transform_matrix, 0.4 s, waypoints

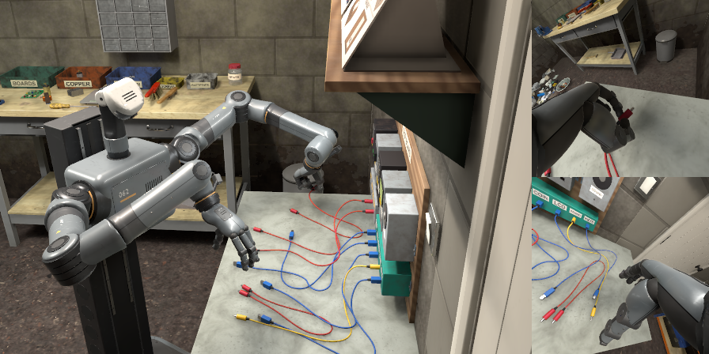R 503 -49 201, 0 0 -100, 100 0 0, 96, tips 17 -13 122, 29 106 123, 6 107 125, -18 107 121. L 382 552 69, 18 14 -97, 95 -27 14, 0, tips 28 -34 107, 25 -56 109, 6 -45 63, -14 -43 57. Base. Camera 1256 -959 1002, -52 73 -45, 82 57 -3
right matrix: 0.000 1.000 0.000 0.503 1.000 0.000 -0.001 -0.049 -0.001 0.000 -1.000 0.201; gripper: 0.096; thumb: 0.017 -0.013 0.122; index: 0.029 0.106 0.123; middle: 0.006 0.107 0.125; ring: -0.018 0.107 0.121
left matrix: 0.241 0.953 0.183 0.382 0.954 -0.267 0.136 0.552 0.179 0.142 -0.974 0.069; gripper: 0.000; thumb: 0.028 -0.034 0.107; index: 0.025 -0.056 0.109; middle: 0.006 -0.045 0.063; ring: -0.014 -0.043 0.057
base: 0.000 0.000 0.000

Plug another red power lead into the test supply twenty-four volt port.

right matrix: 0.000 1.000 0.000 0.503 1.000 0.000 0.000 -0.049 0.000 0.000 -1.000 0.201
left matrix: 0.740 0.650 0.171 0.422 0.652 -0.757 0.056 0.566 0.166 0.070 -0.984 0.082; thumb: 0.029 -0.051 0.098; index: 0.024 -0.039 0.097; ring: -0.013 -0.043 0.057
